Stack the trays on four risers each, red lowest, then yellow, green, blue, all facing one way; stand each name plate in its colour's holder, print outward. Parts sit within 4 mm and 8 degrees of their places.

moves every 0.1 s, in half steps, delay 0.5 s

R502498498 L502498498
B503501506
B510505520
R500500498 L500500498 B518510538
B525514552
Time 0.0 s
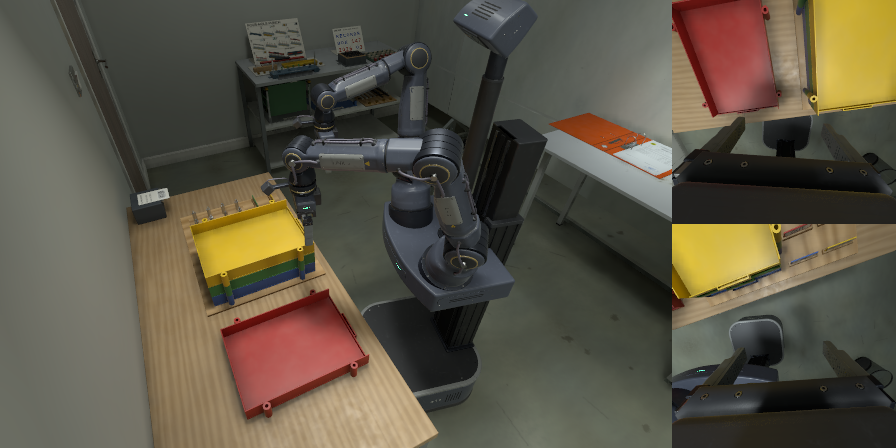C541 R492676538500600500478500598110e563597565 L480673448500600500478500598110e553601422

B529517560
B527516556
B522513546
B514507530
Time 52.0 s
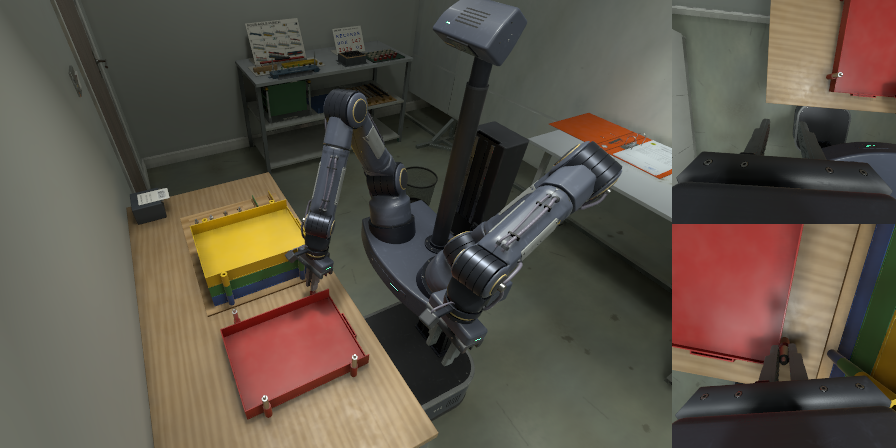C541 R482729443487598488433500574012e507605488 L553678358488599494457500590040e621600408

hold
hold
hold
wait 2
R502498501
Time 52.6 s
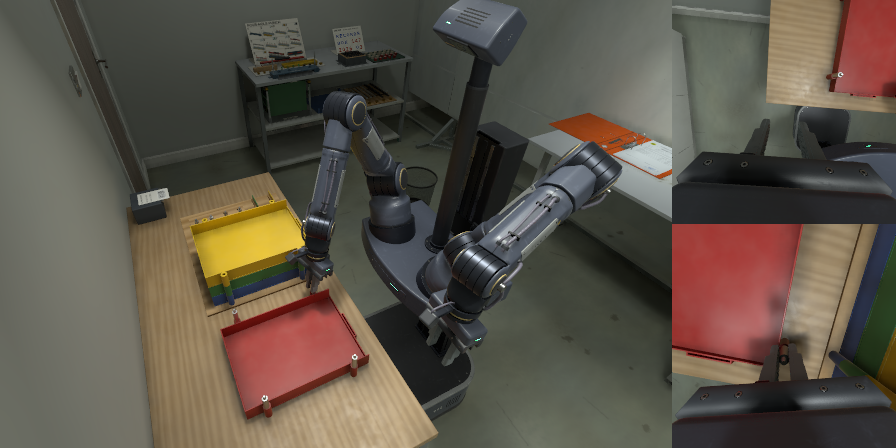C541 R482730443487598488433500574012e507605488 L553678358487599494457500590040e621600408

hold
R501484503 L496490509
R501460503 L481476522
R496434509 L460470543
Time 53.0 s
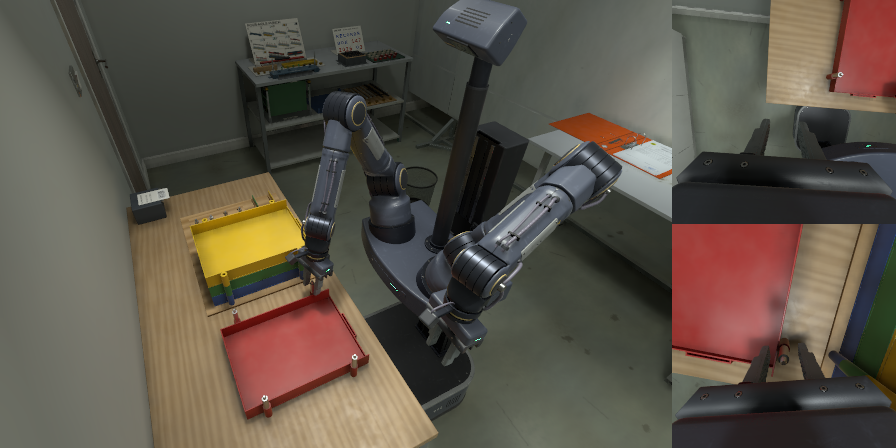C541 R482730443487598488433500574039e507606487 L553678358488599494457500590040e621600408

R487412518500502500500 L440478563
R473406534500504500500 L428490577
R463414547501506498500 L424498580
R455426561501506498500 L423504581
R448442571501508498500 L425508578
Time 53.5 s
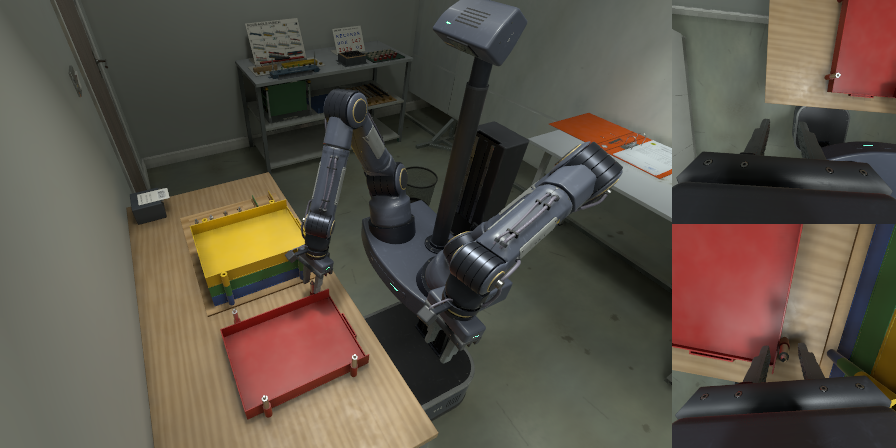C541 R482725443487598488433500574039e509602494 L551675361487599494457500590040e621600408

R441454576500510500500 L425510578
R437464579500508500500 L426512576
R436472583500508500500 L424514580
R436482583503510499500 L428514577
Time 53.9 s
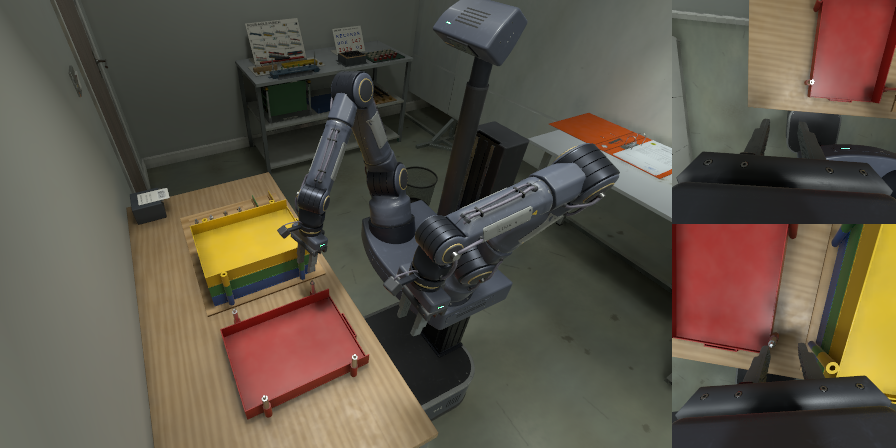C541 R476706451487599489435500576039e513598512 L535674376488599494457500590040e614599403

R432488586503510499500 L425516578
R435494585500510500500 L426518576
R435500585500510500500 L428520577
R436504583502510501500 L428520575
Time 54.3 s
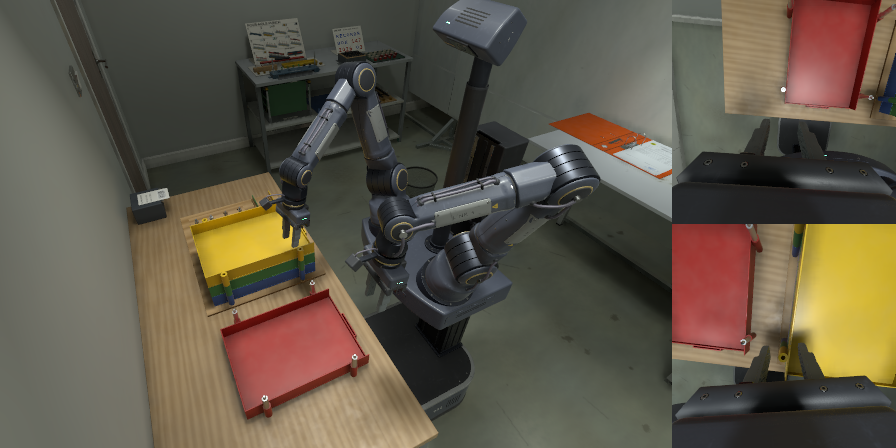C541 R463697467487599489440501580039e515597523 L519676392488599494457500590040e599597399

R435510585503510499500 L427522574
R437514581501510498500 L427522572
R436522583500510500500 L428524575e409516540
R437528579502508501500 L429526573
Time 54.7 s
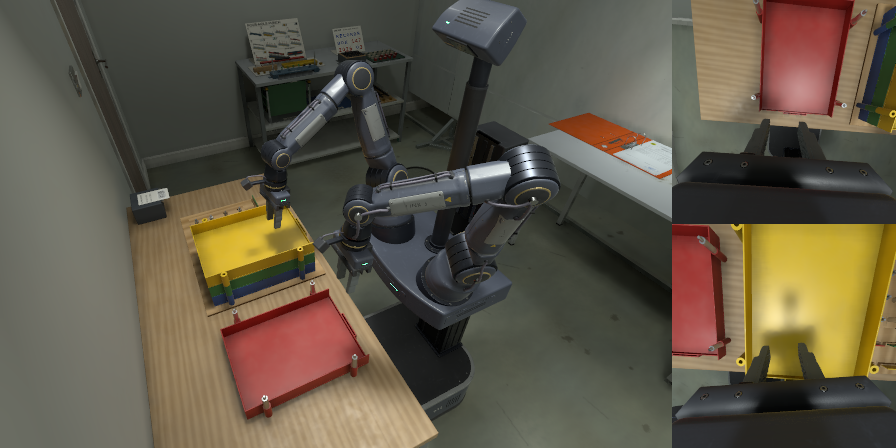C541 R449695485487599491446501584039e513598527 L503680408488599494457500590040e580597398

R449532569502508501500 L428528575
R464536550 L427530574
R480530528 L429530573
R493514510 L430534571
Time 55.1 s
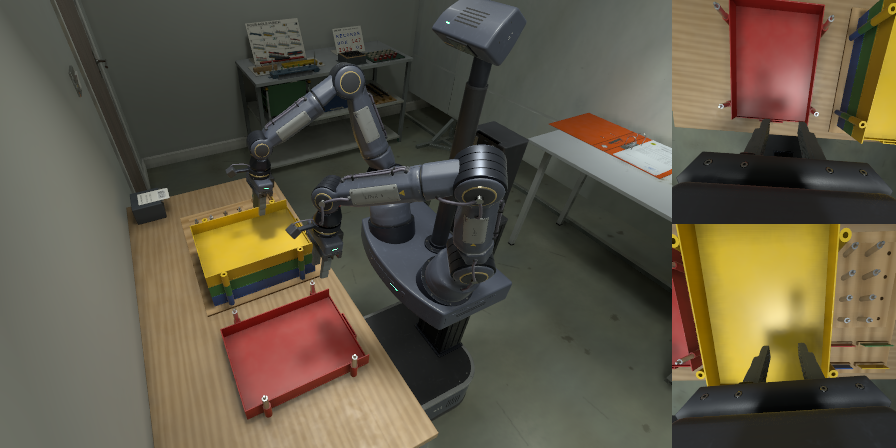C541 R434698503488599492452501588039e506602527 L486685424488599494457500590040e560600404

R500500500 L431538570
R503496499500502500500 L434544567
R503498499 L446546557
L463546538
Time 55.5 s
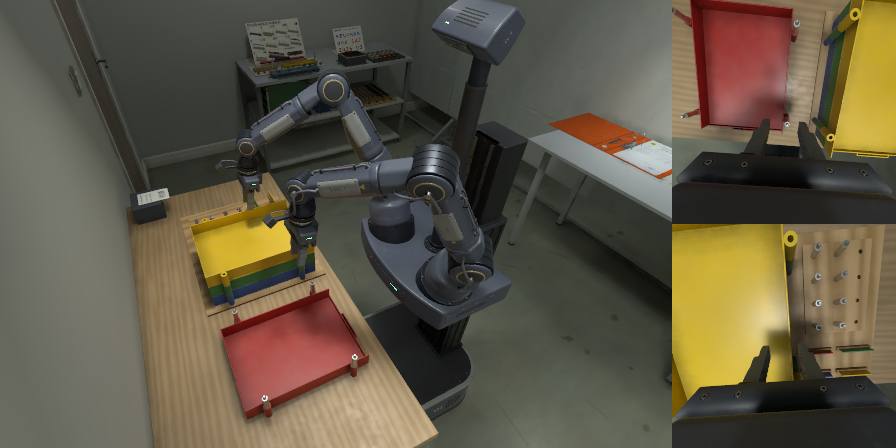C541 R424705515488599493456500590039e498606527 L471691440488599494457500590040e542606414

L480534519
L492516507
hold
L503498499
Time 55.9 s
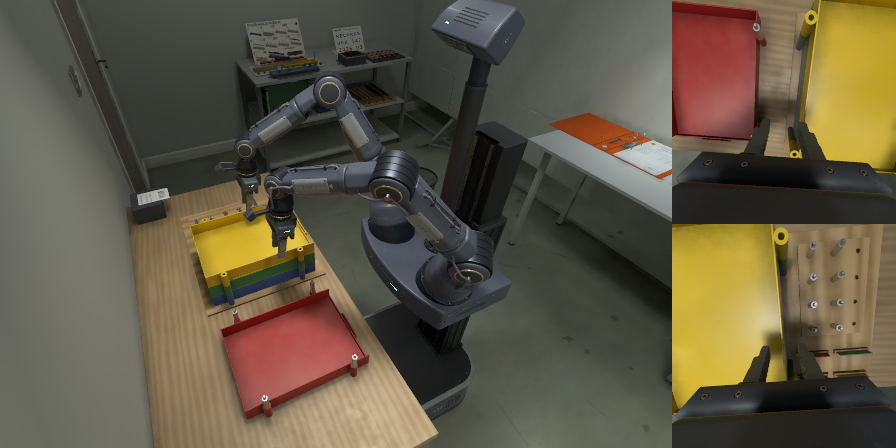C541 R424706516488599494456500590039e497607527 L456700455488599494457500590040e527617426

hold
hold
hold
R503496497 L503496497
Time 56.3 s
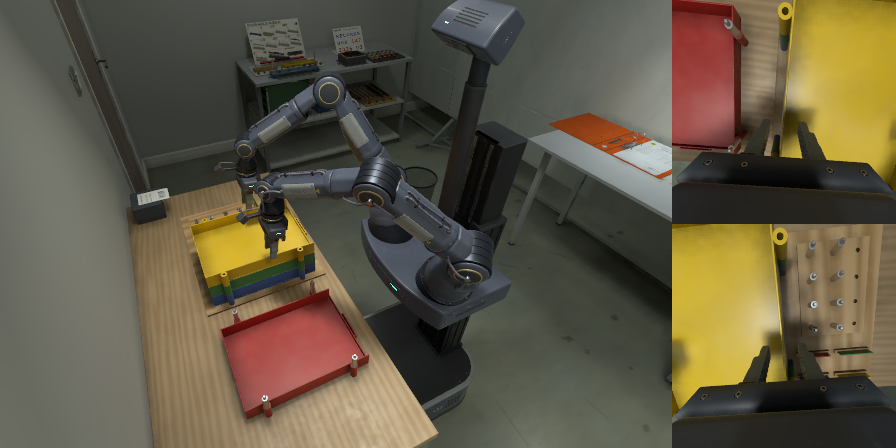C541 R424706516488599494457500590039e497607527 L451706459488599494457500590040e524621428

R504496495
hold
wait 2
R488510492 L490510493
R474520486 L475522487
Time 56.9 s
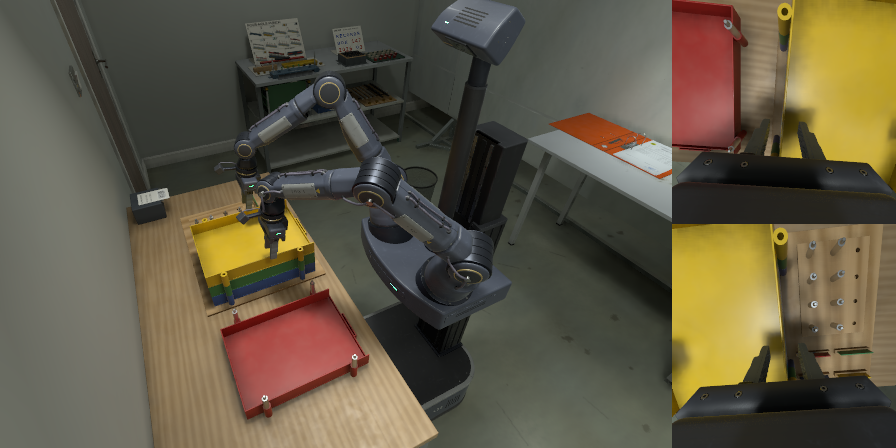C541 R424706516488599494457501590039e498607527 L452706459487599494457500590040e524621428

R465530480 L465530480
R463532479 L465534480
R470534484 L473534483
R481530489 L480530486
R492518494 L490518493
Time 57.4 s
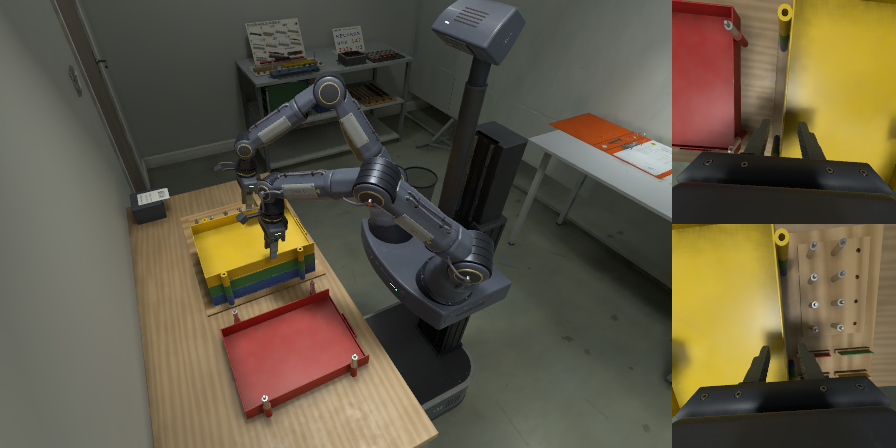C541 R422708515488599494456500590039e494609526 L450708458488599494457500590040e522623428

hold
hold
hold
R503498499502500501460 L503498499500500500460
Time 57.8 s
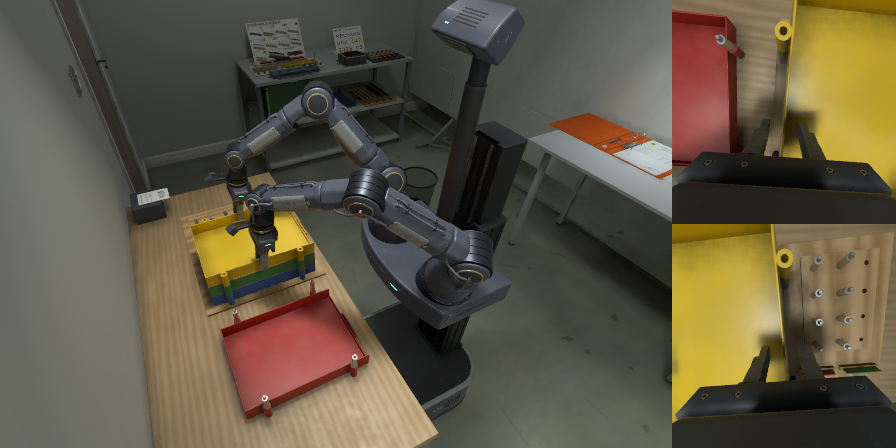C541 R414715511488599494457501590039e487614522 L443715455488599494457500590040e517630428

hold
hold
hold
hold
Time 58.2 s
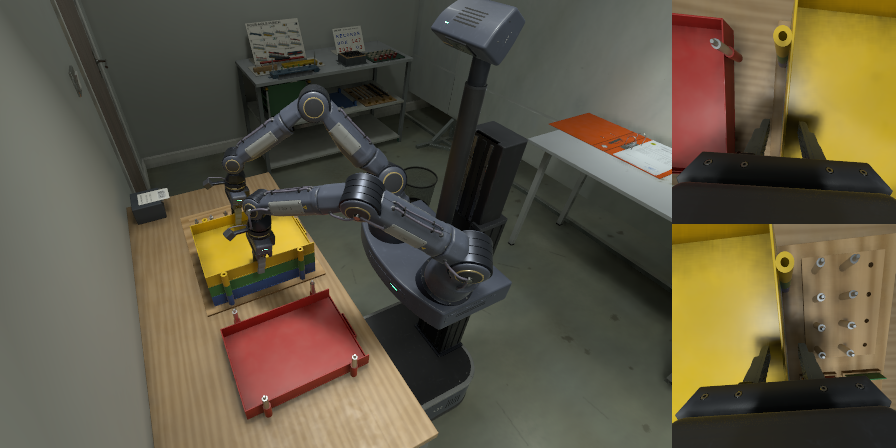C541 R414717511488599494457500590039e486615522 L442717454488599494457500590040e517631428

hold
hold
hold
hold
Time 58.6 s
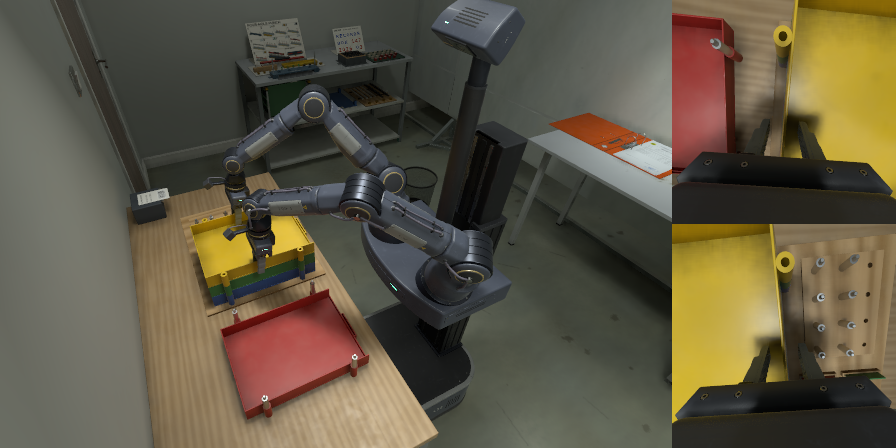C541 R414717511487599494457500590039e486615522 L442717454488599494457500590029e517631428

hold
hold
hold
R503496499 L503496499
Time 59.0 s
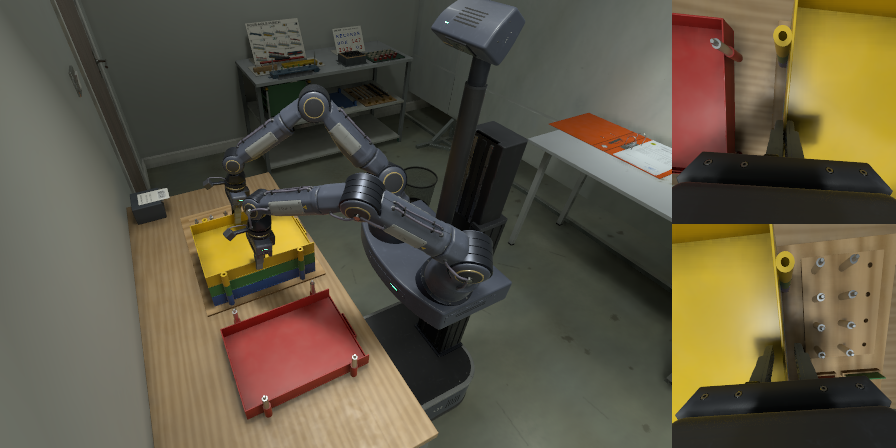C541 R414717511488599494457500590014e486615522 L442717454488599494457500590003e517631428

R503484497 L503484497
R506470492 L508470493
R518462475 L520462476
R532464455 L533464456
R545468435500500500500 L543468434e536456446
R554472421 L554472421500500500500e542454438
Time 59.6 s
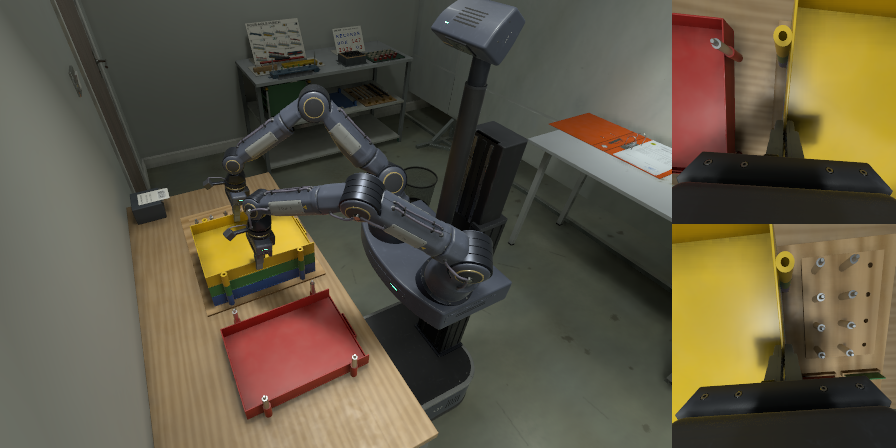C541 R414717511488599494456500590003e487614522 L442717454488599494457500590003e517631428

R559480415 L559480415
R558486417 L559486415
R559490415 L559490415
R559492415 L560492413
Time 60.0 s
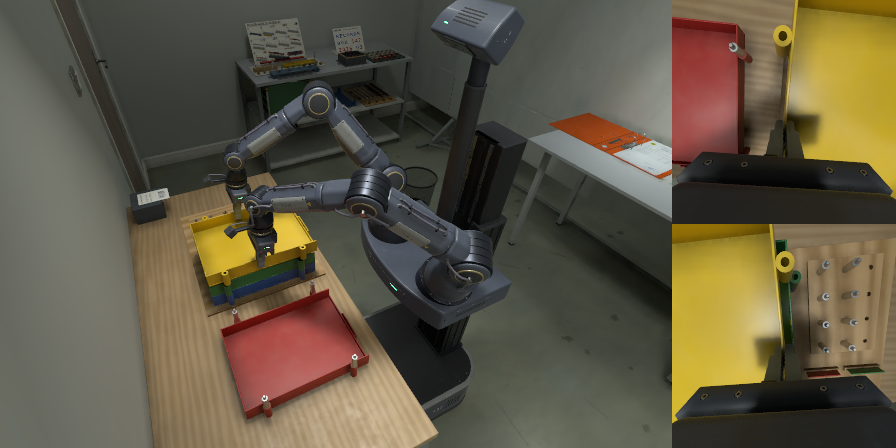C541 R418710504487599494456500590003e492609520 L446710448487599494456500590003e523623421

R560496413 L561494414
R559498415 L560496413
R558500417 L559500415
R559502415 L559502415
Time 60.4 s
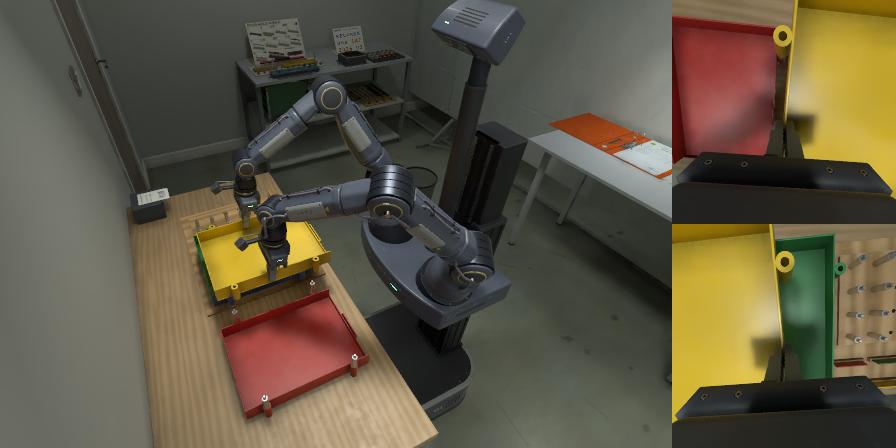C541 R430707486488599494456500590003e499605514 L458707430487599494456500590003e534614409

R559506415 L559506415
R559512415 L559510415
R554518421 L556516420
R548522429 L550522428
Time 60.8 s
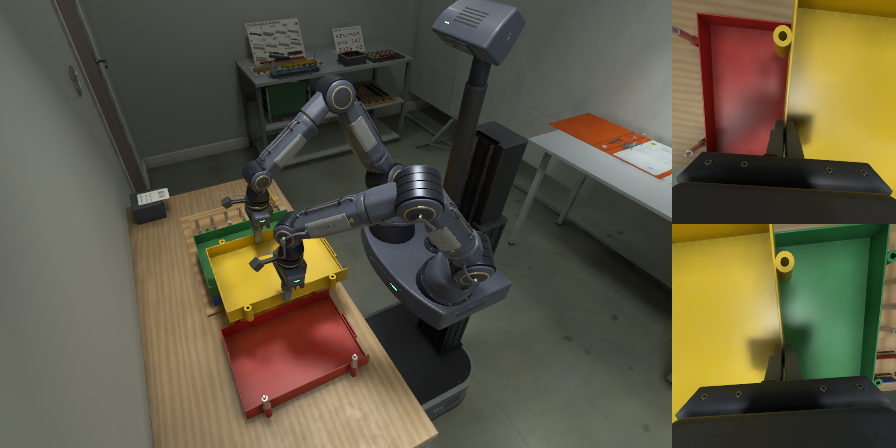C541 R442706468488599494456500590003e503603507 L470706412487599494457500590003e546608399

R536526450 L537526449
R522526471 L523526469
R509516489 L509514489
hold
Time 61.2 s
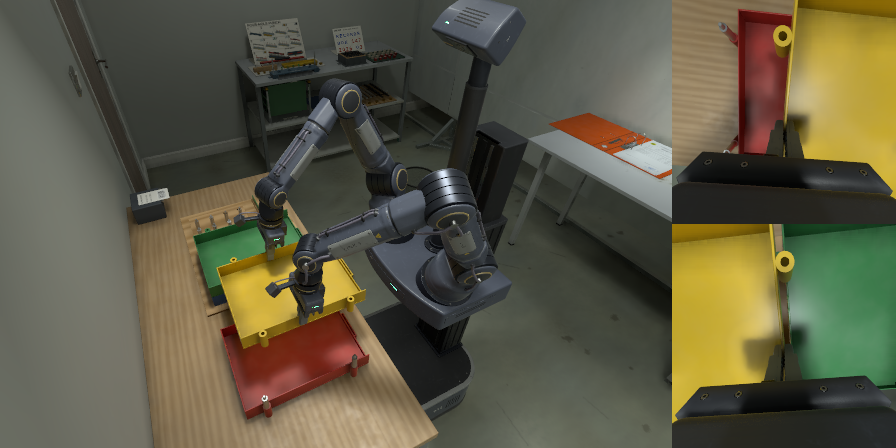C541 R454708450488599494456500590003e506603497 L482708394487599494457500590003e555606391

hold
hold
R499498502499500502500
L502498501
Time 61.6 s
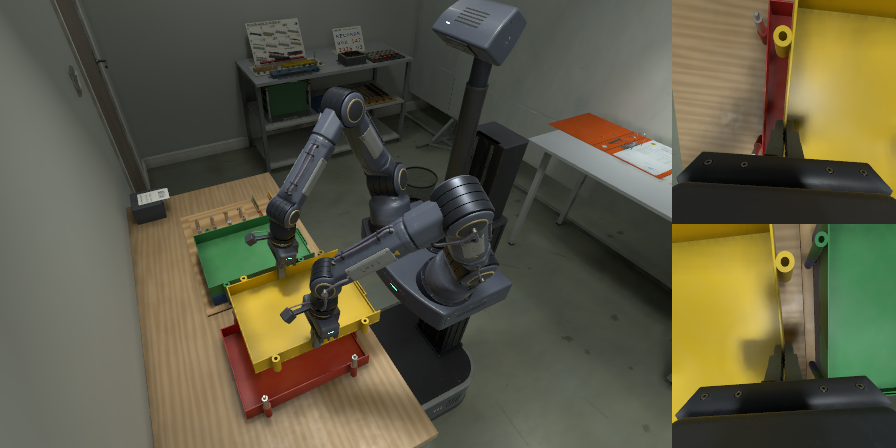C541 R461714441488599494456500590003e506605490 L489714384487599494457500590003e557607388

hold
L503498503
hold
L501498503
R502496501
hold
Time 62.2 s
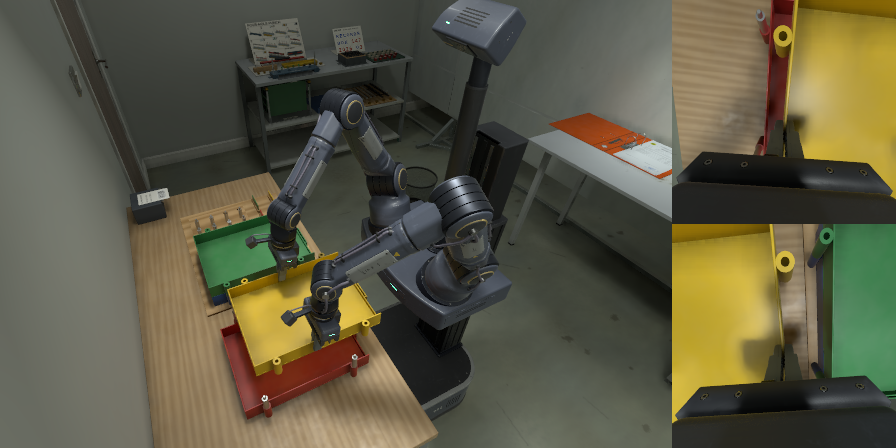C541 R461714441488599494456500590003e506605490 L489714384487599494456500590003e557607388

R497496492 L499498493
R489498475 L488498477
R480500458 L481500460
R475500449 L475500449
R475500449 L474500451
R480504458 L479504460
R487506474 L487506474
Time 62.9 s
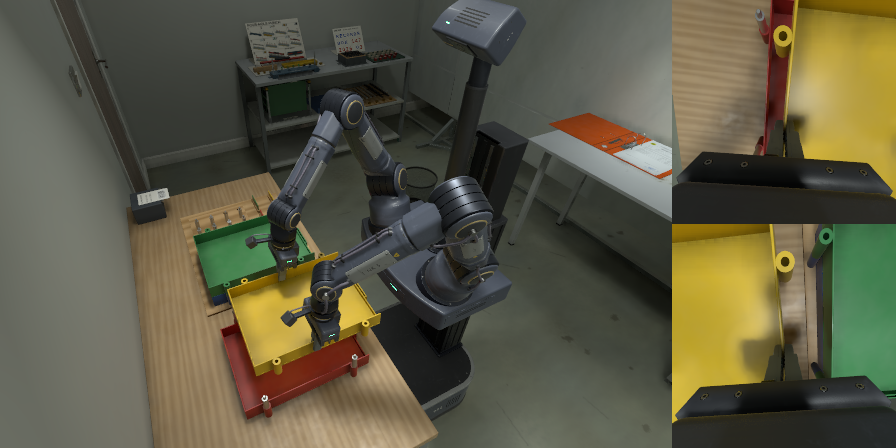C541 R460714439488599494456500590003e505606489 L488714383487599494456500590003e557607387

R496506489 L496506489
L500502500
hold
R502498501
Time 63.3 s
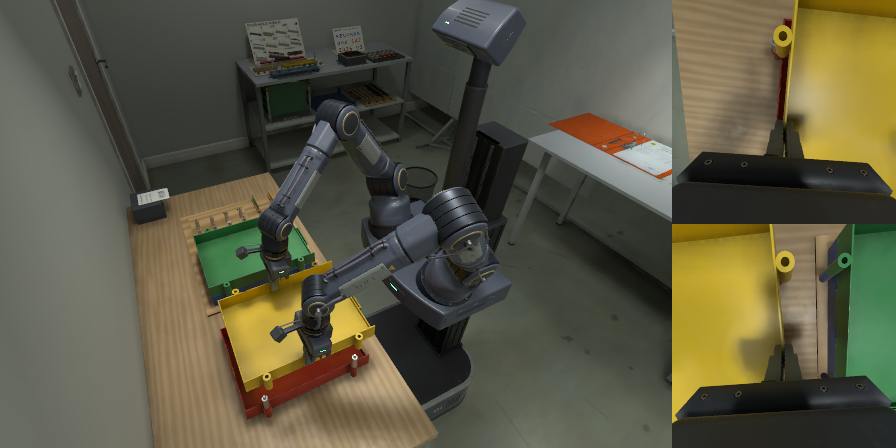C541 R455715429488599495456500590003e502611481 L483715372487599494457500590003e553612383

hold
hold
hold
hold
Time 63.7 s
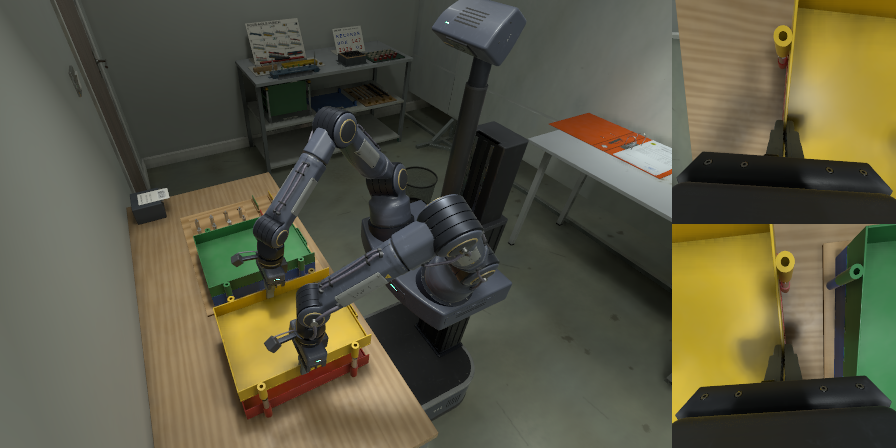C541 R454717427488599494457500590003e501613480 L481717370487599494457500590003e552613383

R501496503 L502496505
R500496504
hold
L501496503
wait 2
R502498501499500502500 L502498501
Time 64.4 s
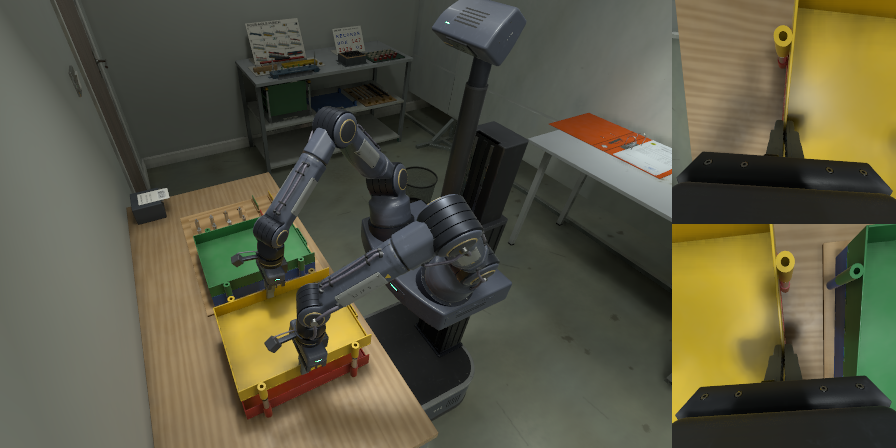C541 R453717427488599494456500590003e501613480 L481717370487599494456500590003e552612383

R501500498 L501500498
R501502498
R502502501 L502502501
R501502503 L503502503
R501502503 L503502503
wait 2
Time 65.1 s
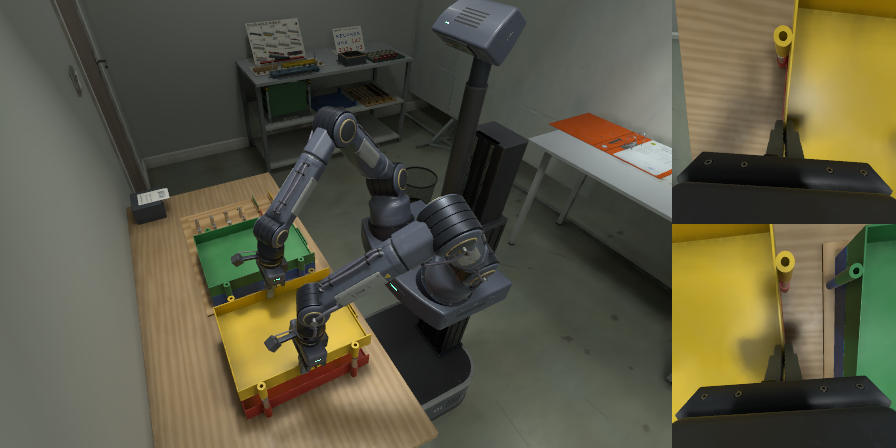C541 R453717426488599494457500590003e501613480 L481717370487599494457500590003e552613383

hold
R502498501 L502498501
R502502501 L502502501
R502504501 L501504503e498508490
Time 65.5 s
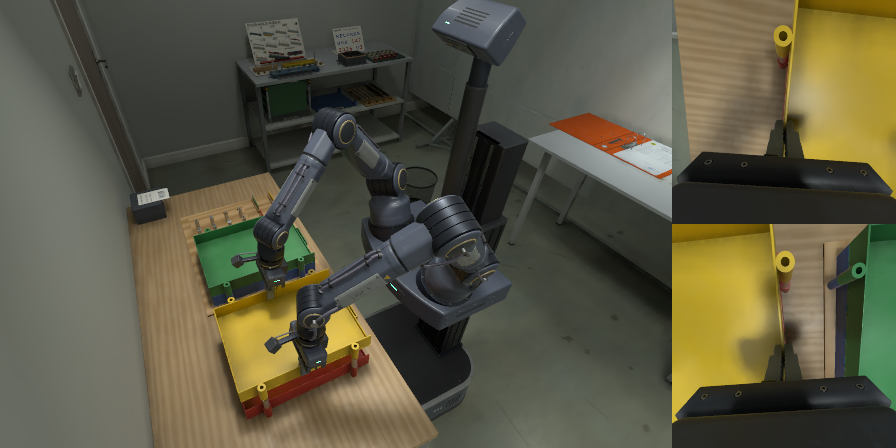C541 R453718427488599494456500590003e501613479 L481718370487599494457500590003e551613383

R501504503 L503504503
R502502501 L503504503
R502502501 L501502503
L502500501
R500498500498500504500
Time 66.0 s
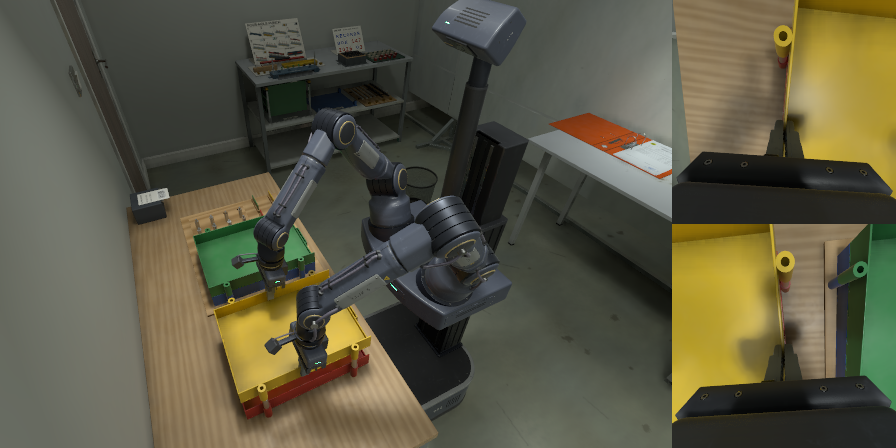C541 R453719427488599494457500590003e500614479 L481719370487599494457500590003e551614382

hold
hold
R499500502499500502533 L501500503500500500537
hold
